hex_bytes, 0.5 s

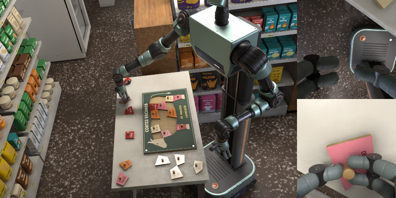R -366 1540 1569, 0 100 0, 64 0 -77, 4, tips 0 -12 129, 12 9 130, -12 9 130. L 222 1475 998, 0 100 0, -53 0 85, 18, tips 0 18 129, 12 -17 131, -12 -17 131. Base. Camera 2375, -9 70 71, 99 12 0

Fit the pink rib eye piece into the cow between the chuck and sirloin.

8078A061B7EE7F17C7FD4800800800800800800800800800800800800800800800DAF800800800800800800800800800800800800
